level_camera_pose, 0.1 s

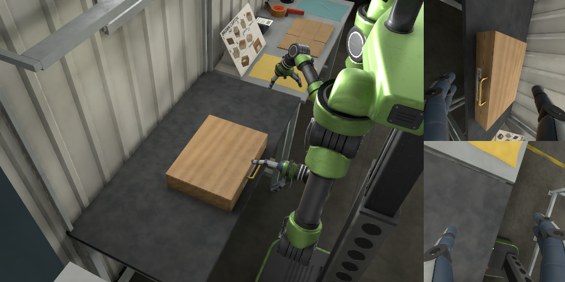R 368 1186 1517, 20 96 21, 98 -19 -5, 126, tips 0 -75 146, 12 74 146, -12 74 146. L 209 1178 931, -69 65 33, -58 -76 28, 126, tips 0 75 145, 12 -74 146, -12 -74 146. Base. Camera 1357, 0 73 69, 100 0 0
R592797629520596521598481495126t500500500i500500500m500500500 L552794483431565533442424528126t500500500i500500500m500500500 B500500500

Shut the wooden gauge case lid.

L551791478431564533442424528126i500501500
